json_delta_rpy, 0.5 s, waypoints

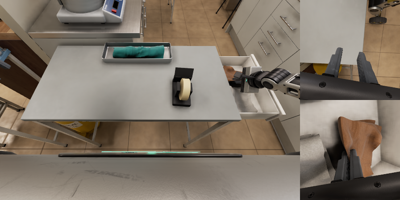R 498 -440 729, 59 0 -81, 81 0 59, 3. L 321 394 1001, 0 -24 -97, -98 17 -4, 30. Base. Head 0 62. Camera 104 0 1251, 47 0 -88, 0 -100 0

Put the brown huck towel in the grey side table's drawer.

{"right": {"position": {"x": -1.1, "y": -0.1, "z": -1.4}, "rotation": {"roll": 0.0, "pitch": 0.1, "yaw": 0.0}, "grip": 0.11}, "left": {"position": {"x": 0.3, "y": 0.1, "z": -0.1}}, "head": {"pan": 0.1, "tilt": -0.1}}
